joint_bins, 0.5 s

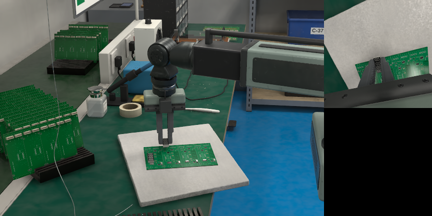R joints -73 111 -3 -89 58, 250 606 50, 5 1 -100, 26 -97 0, 15. Torso joints 556. Camera -1114 341 694, 91 18 -37, 19 -98 -2

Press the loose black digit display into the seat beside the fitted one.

112 103 124 131 139 22 128
